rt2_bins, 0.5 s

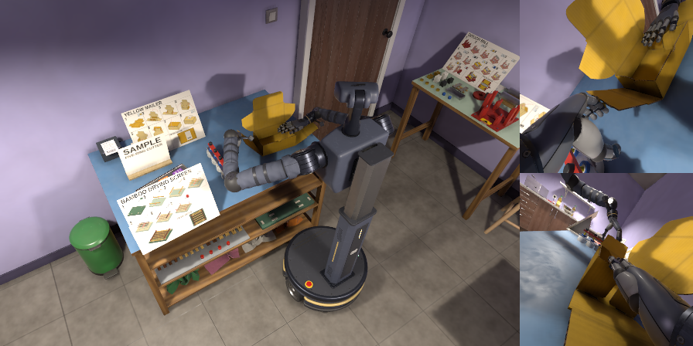R 566 -81 834, -4 52 -85, 15 85 51, 28, tips 51 106 74, 27 143 97, 4 154 102, -18 145 97, -40 122 85. L 578 287 930, 6 -5 -100, -81 59 -8, 63, tips 15 -8 124, 21 -86 126, 4 -86 125, -13 -87 122, -28 -88 109. Base. Camera -803 984 2397, 58 -35 -74, -52 -85 0

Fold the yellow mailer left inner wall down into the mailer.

0 128 128 128 128 128 128 179 128 128 128 128 128 128 128 128 128 128 128 128 129 128 129 130 87 146 105 100 68 89 128 128 128 128 128 128 128 128 128 128 128 128 128 128 128 128 128 128
